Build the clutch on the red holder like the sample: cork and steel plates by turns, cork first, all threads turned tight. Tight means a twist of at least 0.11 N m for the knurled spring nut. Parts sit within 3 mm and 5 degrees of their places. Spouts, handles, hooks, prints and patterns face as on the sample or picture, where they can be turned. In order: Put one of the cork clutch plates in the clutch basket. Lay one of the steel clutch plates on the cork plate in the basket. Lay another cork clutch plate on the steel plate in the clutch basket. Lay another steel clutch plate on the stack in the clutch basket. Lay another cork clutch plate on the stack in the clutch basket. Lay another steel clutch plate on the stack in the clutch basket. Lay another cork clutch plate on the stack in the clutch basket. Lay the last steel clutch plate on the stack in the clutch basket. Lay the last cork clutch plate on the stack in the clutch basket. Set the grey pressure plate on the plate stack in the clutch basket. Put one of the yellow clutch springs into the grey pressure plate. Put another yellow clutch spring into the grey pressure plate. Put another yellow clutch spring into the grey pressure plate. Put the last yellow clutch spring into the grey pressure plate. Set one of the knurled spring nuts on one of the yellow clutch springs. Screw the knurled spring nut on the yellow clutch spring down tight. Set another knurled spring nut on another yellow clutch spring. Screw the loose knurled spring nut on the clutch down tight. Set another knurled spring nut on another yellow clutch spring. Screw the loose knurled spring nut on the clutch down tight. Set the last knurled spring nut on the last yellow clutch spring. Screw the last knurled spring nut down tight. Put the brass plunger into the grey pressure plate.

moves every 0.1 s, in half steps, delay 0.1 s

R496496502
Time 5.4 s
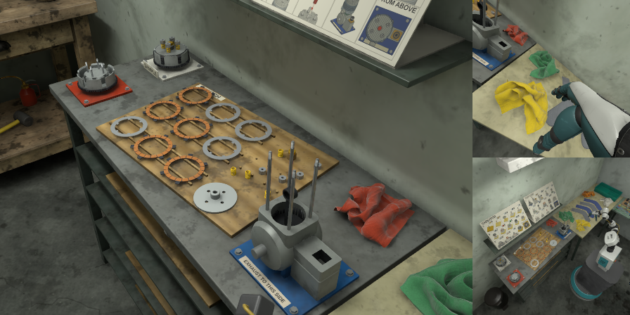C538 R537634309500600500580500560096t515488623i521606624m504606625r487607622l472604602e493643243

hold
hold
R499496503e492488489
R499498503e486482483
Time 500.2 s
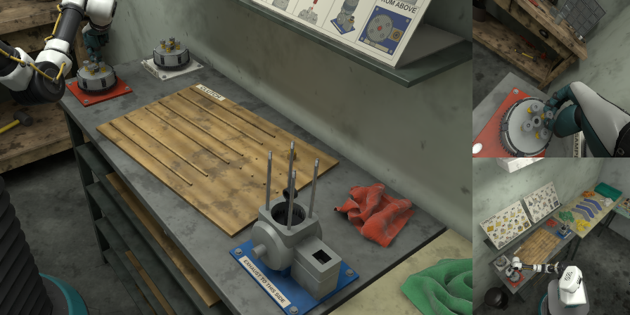C538 R394665587500600500451500587008t512533624i524555625m506558625r490540558l479540553e385636494

R500496500500550500500r500501499l500501499
R500496500502548499500t509527489
R500496500502546499500
R499496498500546500500r499501499
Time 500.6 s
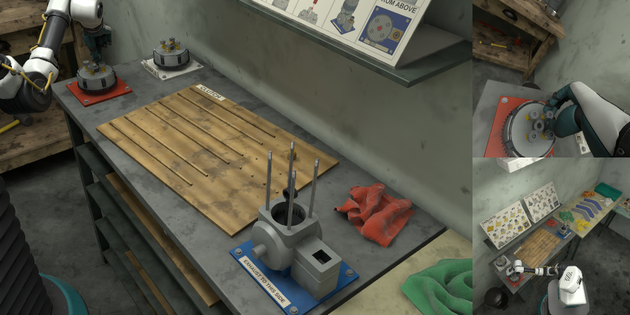C538 R394665587500600500487500599007t511534624i524554625m506558625r490542557l478541551e377640491

R500496500499548498500
R500496500499548498500t511527489m499484492r499501499
R502496499499548498500
R502496499500548500500i497491496m498482491
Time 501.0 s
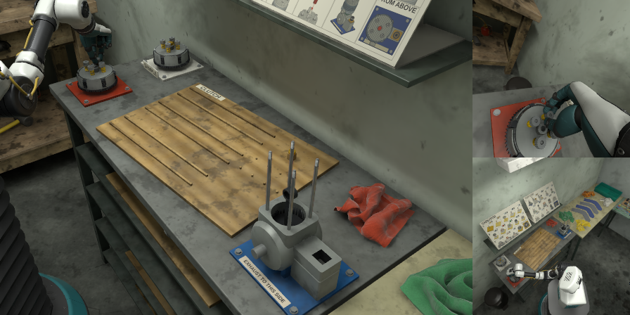C538 R394665587500600501520499598007t512534624i524552624m507559626r490542556l478542551e368642491

R502496499500538500500
R501496497499520498500
hold
Rt512527489m501485492
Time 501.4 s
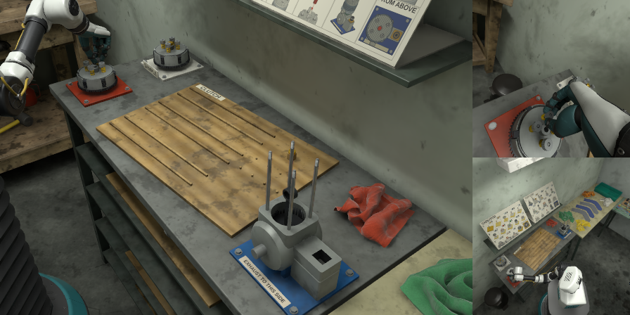C538 R394665587500600501544499590006t511534624i524553625m504558625r490543556l478542551e362642492

hold
R502496499500510500500
R501496497500528500500t513527488i497490495
R499496498500532500500
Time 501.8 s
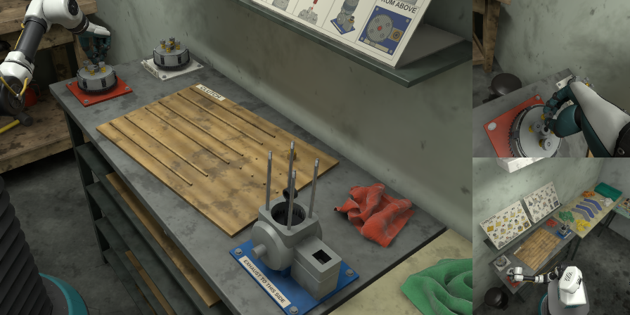C538 R394665587500600501546499589006t511534624i524553625m506558625r490543556l478542551e361642493

R499496498499520498500
Rt514526489m499483491
hold
hold
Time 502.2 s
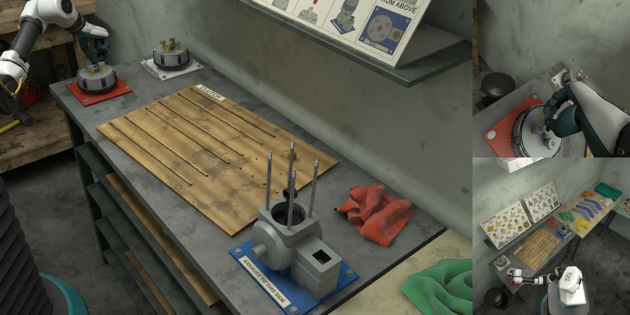C538 R394665587500600501558499581006t511535624i524553624m508559626r490543556l478542551e358642494

R499496498t508514496i498495498m497490496
Rt499500500i500499500m499499500
Rt499498500i500502500m499502500
Rt500497500i500504500m499504500
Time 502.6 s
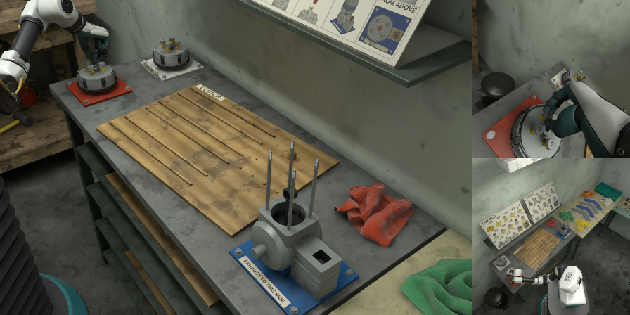C538 R394665587500600501558499581010t510533624i525554625m508560626r490543556l478542551e358642494

Rt502496500i500508500m499505499r500499502l500499501
Rt504496500i500509500r501497503l500499503
Rt504499500i499509500m499502499r500498506
Ri499504500m499500500r500499504l501498506
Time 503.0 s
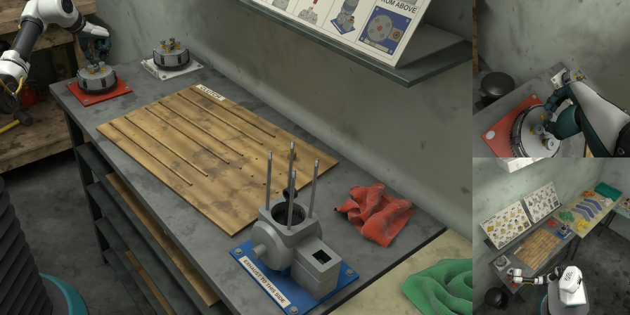C538 R394665587500600500558499581021t513529624i525564625m507565625r490540559l478541553e358642494

Ri499500500r500500503
Ri500499501r500500502l500500503
Rr500500502l500500502
Rr500500502
R499490498i500499500r500500502
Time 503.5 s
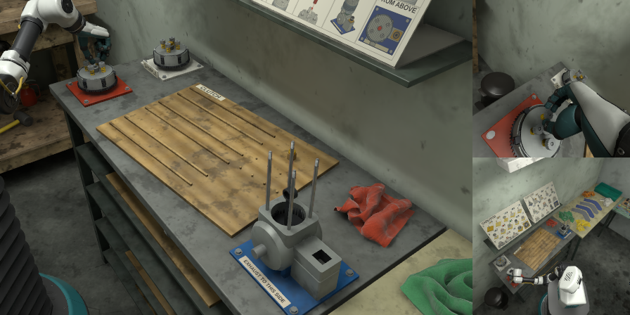C538 R394665587500600500558499581020t515530624i524564625m507564625r490540563l478540558e358642494

R499478498r500500502l501500501
R497468500r500500502
R497468499
R496478498
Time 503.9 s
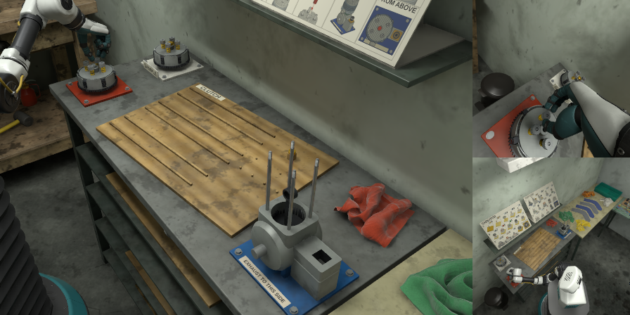C538 R394661587500600501558499581019t515530624i524564626m507564625r490540565l479539559e358641496

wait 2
R499496498
hold
Rt500499501i499502501m500499500
Rt500490502i499513502m499493496
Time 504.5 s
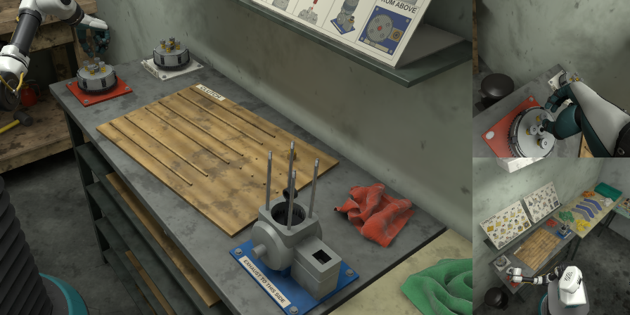C538 R394659587500600500558499581019t515530624i524564626m507564625r490540566l479539559e358641496

Rt500476503i496527502m499482477
Rt500465499i493535498m499480460
Rt501468497i494529496m502488457
Rt501479496i495517496m501496475
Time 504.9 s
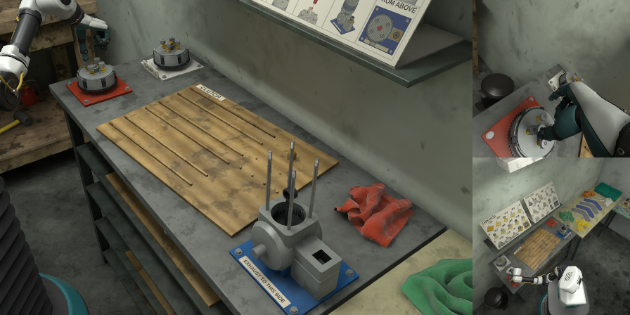C538 R394659587500600500558499581052t514503626i519594627m506544594r490540566l479539559e358641496

Rm500499490
Rt500497499m500500496
hold
B500498499
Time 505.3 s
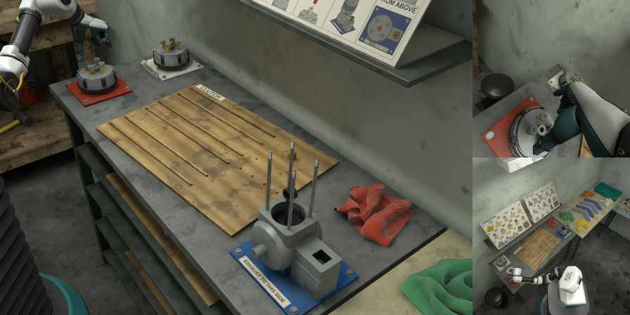C538 R394659587500600500558499581071t515488623i516606624m506543575r490540566l479539559e358641496

B498494497
B496489493
B494483489
B493476484
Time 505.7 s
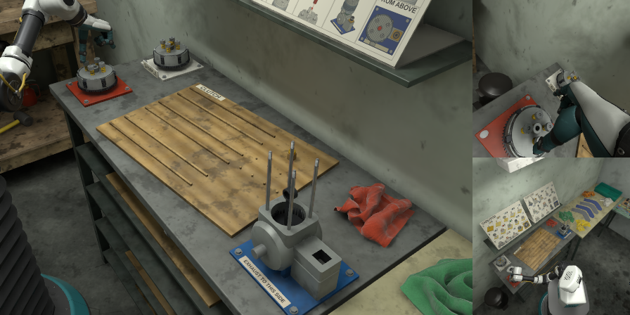C538 R400659584501600500560499580072t515488623i516606624m506543575r490540566l479539559e363641493

B491471481
B489466478
B488462475
B487458473
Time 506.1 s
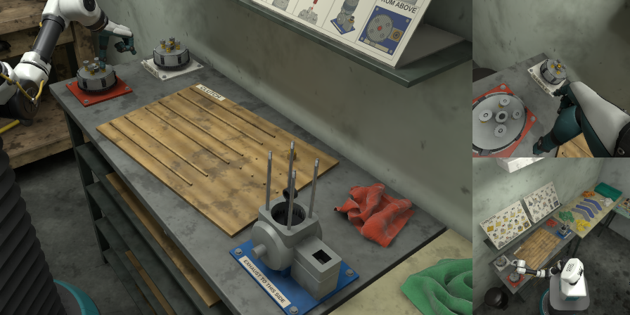C538 R417659574500600500564499577072t515488623i516606624m506543575r490540566l479539559e373641487

B485456471
B484454470
B484453469
B485453469
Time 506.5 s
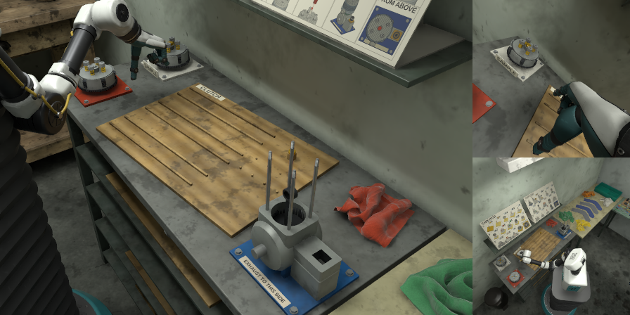C538 R444659555500600500570499571072t515488623i516606624m506543575r490540566l479539559e392641473

B484453469
B485454470
B485455471
B487459473
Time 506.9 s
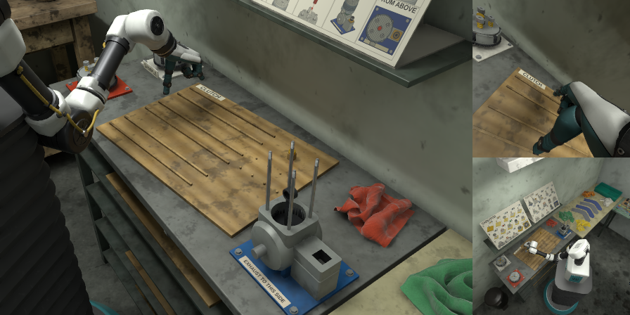C538 R473659532500600500577499564072t515488623i516606624m506543575r490540566l479539559e415641453

B488462475
B489466478
B490472481
B492477485
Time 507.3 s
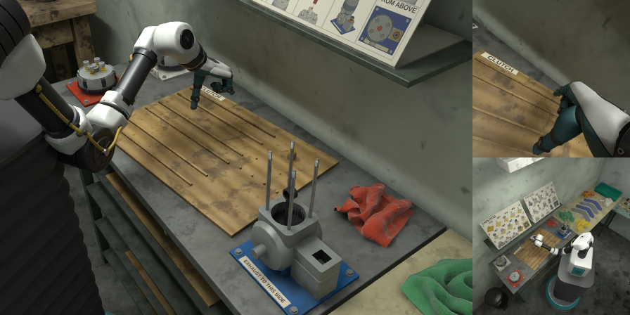C538 R489659516500600500581500559072t515488623i516606624m506543575r490540566l479539559e425641443

B495482488
B497488492
B498495496
hold
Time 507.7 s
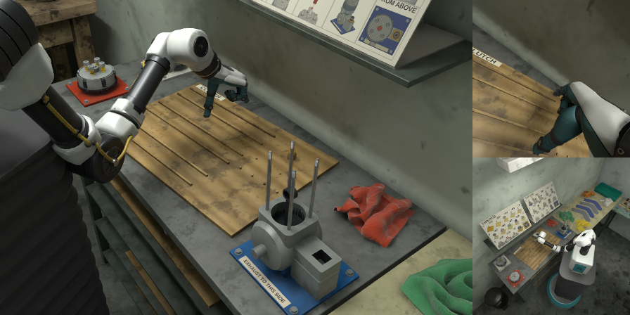C538 R497659507500600501582499557072t515488623i516606624m506543575r490540566l479539559e432641435

hold
hold
hold
hold
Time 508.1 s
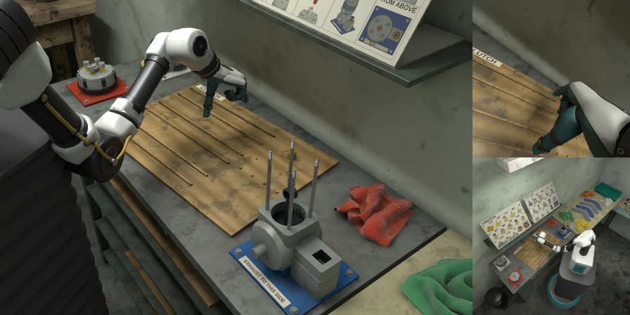C538 R496659508501600500582499557072t515488623i516606624m506543575r490540566l479539559e432641435

R517496490500492500500t500514502i500491502
R533496482500482500500t500517502i500488502
R551496473500474500500t500515501i500488501
R563498466500468500500t500510500i500489500
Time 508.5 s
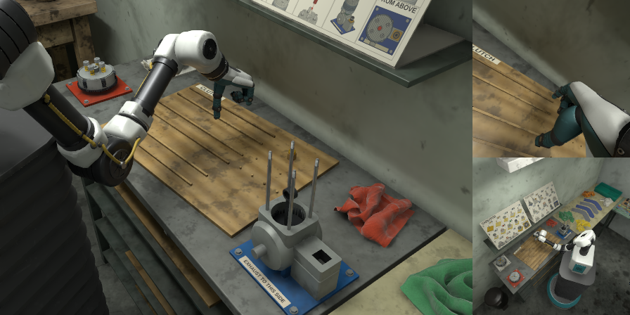C538 R501659505500600500577500563053t515501625i516596626m506543575r490540566l479539559e437641432

R570496464500466500500t499509500i499489500
R570496464500464500500t499513500i499488500
R570500464500464500500i500489500
R569510465502466501500t500509500i500489500
